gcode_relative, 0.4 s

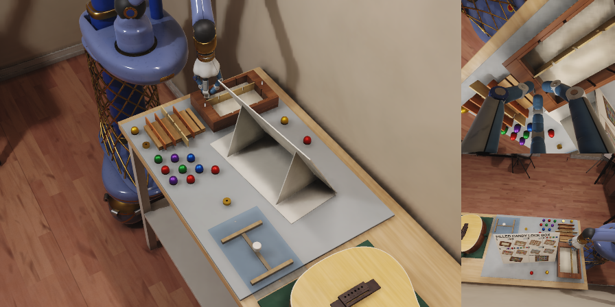R 423 98 107, 2 1 -100, 93 37 2, 17, tips 0 -16 147, 14 8 147, -14 8 146. Base. Camera 1756 -648 1441, -57 36 -73, 53 85 0

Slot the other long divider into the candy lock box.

G91 G1 X4.8 Y-45.4 Z7.1 A0.3 B0.3 C-16.6 S16.6
